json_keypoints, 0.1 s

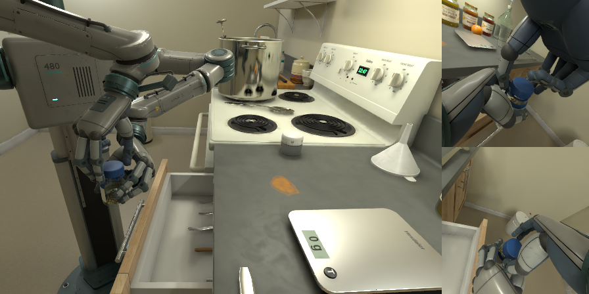R 524 -2 244, 2 0 -100, 46 -89 1, 54, tips 15 13 122, 24 81 123, 7 81 123, -9 31 78, -18 32 70. L 529 -9 195, 43 -77 -47, -87 -50 1, 36, tips 17 -19 122, 24 -69 123, 6 -71 121, -8 -28 64, -17 -31 56. Camera 966 -77 489, -73 53 -44, 58 82 3
{"right": {"points": [521.2, -2.0, 363.7, 506.7, 30.3, 243.2, 540.7, -34.9, 244.2], "thumb": [15.2, 12.6, 122.3], "index": [23.9, 81.2, 123.3], "middle": [6.6, 81.0, 123.0], "ring": [-9.0, 31.4, 78.1], "little": [-18.2, 31.9, 70.1]}, "left": {"points": [477.4, 83.1, 251.9, 504.6, -23.1, 195.6, 553.6, 4.8, 194.8], "thumb": [16.6, -18.7, 121.9], "index": [23.6, -68.9, 122.5], "middle": [5.8, -71.3, 121.5], "ring": [-7.7, -28.2, 64.2], "little": [-16.8, -31.3, 56.2]}}

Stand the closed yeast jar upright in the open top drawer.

{"right": {"points": [522.2, -2.3, 364.9, 496.6, 20.9, 244.4, 554.0, -23.6, 245.5], "thumb": [15.2, 13.8, 122.2], "index": [23.9, 81.4, 123.3], "middle": [6.6, 81.2, 123.0], "ring": [-9.2, 31.2, 77.5], "little": [-17.6, 32.1, 70.0]}, "left": {"points": [477.3, 83.2, 252.4, 511.1, -19.2, 195.9, 547.0, 1.3, 195.3], "thumb": [20.0, -58.6, 104.9], "index": [21.9, -52.5, 118.5], "middle": [5.5, -52.7, 114.1], "ring": [-7.8, -28.3, 62.8], "little": [-16.2, -30.9, 57.4]}}
